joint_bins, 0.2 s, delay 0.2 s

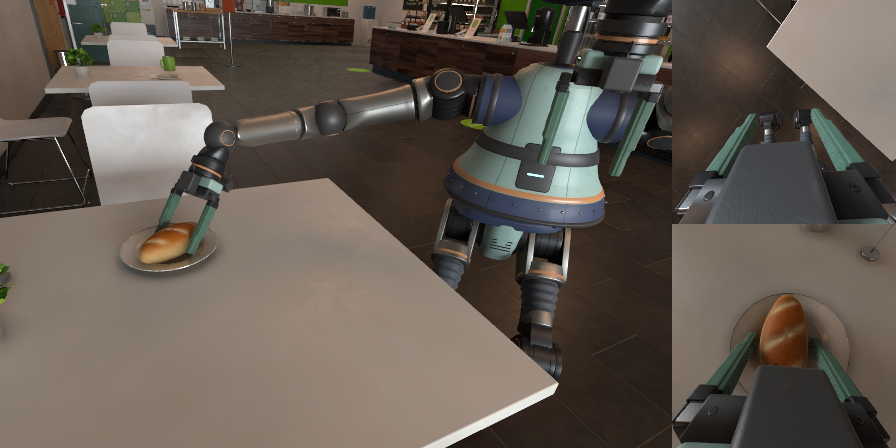R joints 48 66 -36 48 83 -52 -22, 551 -662 27, 64 -10 -76, -16 -99 0, 80. L joints 129 -4 -113 50 135 -98 50, 474 -11 285, 0 0 -100, 0 -100 0, 80. Torso joints 194. Camera 1077 -166 449, -84 -26 -48, -33 94 6

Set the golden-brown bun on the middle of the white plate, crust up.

126 144 131 149 129 118 141 254 128 128 128 128 128 128 128 255 128
